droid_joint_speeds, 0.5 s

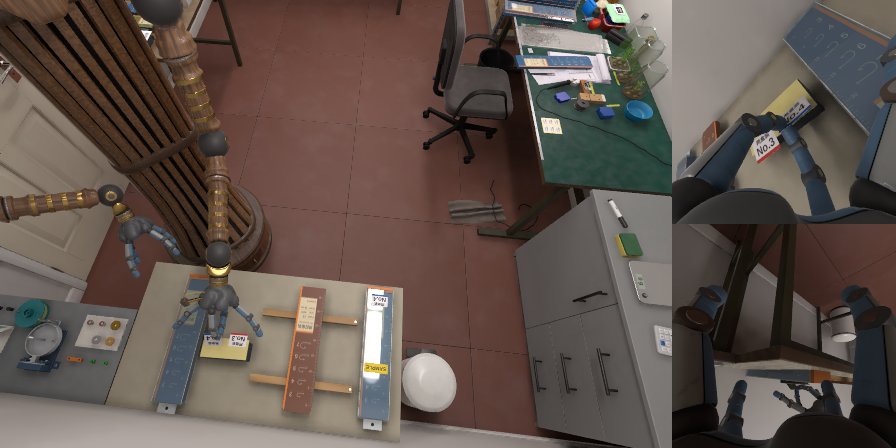R joints -87 -53 5 117 -41 -69 53, 312 -232 -6, 67 -4 -74, 51 75 42, 195, tips 0 -110 179, 110 0 179, 0 109 179, -110 0 179. L joints -20 13 -7 76 19 -37 68, 756 -148 80, 62 -52 -59, -64 -77 0, 195, tips 0 147 156, 8 0 177, 0 -139 161, -7 0 176. Torso joints 543. Base. Camera 1106 82 1262, -35 26 -90, 59 81 0

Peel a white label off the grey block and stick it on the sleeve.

[0.00, 0.00, 0.00, 0.00, 0.00, 0.00, 0.00, 0.00, 0.000, 0.000, 0.000, 0.000, 0.000, 0.000, 0.000, 0.000, 0.000, 0.000, 0.000, 0.000, -0.02, -0.01, 0.00, 0.02, -0.04, -0.01, 0.05, 0.00, 0.000, 0.000, 0.000, 0.000, 0.000, 0.000, 0.000, 0.000, 0.000, 0.000, 0.000, 0.000, 0.000, 0.000, 0.000, 0.000]
